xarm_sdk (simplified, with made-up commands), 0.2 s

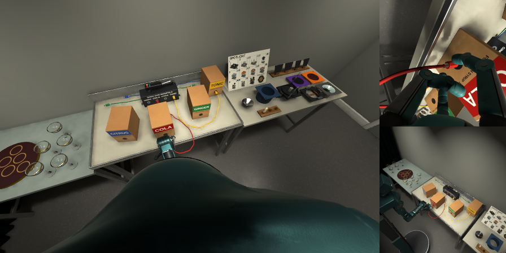R 483 62 901, 69 4 -73, 72 5 69, 40, tips 0 30 106, 24 14 152, -24 14 152. Base. Camera 96 -14 1706, 50 -11 -86, -20 -98 0
arm.set_servo_cartesian([483.2, 61.7, 901.3, 136.5, 0.0, 93.7])
arm.set_gripper_position(231)
arm.move_thumb(0.0, 29.7, 106.2)
arm.move_index(24.1, 13.9, 152.0)
arm.move_middle(-23.9, 13.8, 152.0)
base.move(0.0, 0.0, 0.0)

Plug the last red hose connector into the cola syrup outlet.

arm.set_servo_cartesian([484.3, 61.6, 900.3, 136.0, 0.1, 94.2])
arm.set_gripper_position(230)
arm.move_thumb(0.0, 29.6, 106.4)
arm.move_index(24.1, 13.5, 152.1)
arm.move_middle(-23.8, 13.7, 152.1)
base.move(0.2, 0.0, 0.0)
